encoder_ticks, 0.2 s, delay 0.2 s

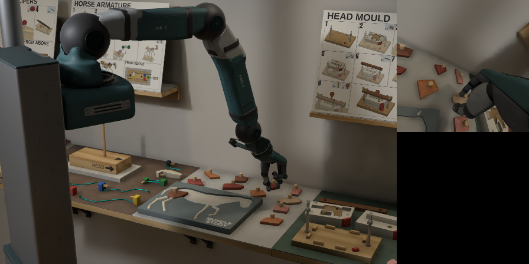R joints -1 83 80 -20 0, 655 25 61, 0 0 -100, 100 2 0, 9, tips 15 29 124, 15 64 125, 6 43 74. Torso joints 968. Camera -473 -1338 820, 50 80 -31, 84 -54 -2
2037,2989,2959,1824,2048,9,15,29,124,15,64,125,6,43,74,968

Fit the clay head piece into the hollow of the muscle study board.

2074,3028,2841,1903,2043,10,15,29,124,16,65,125,6,43,74,968
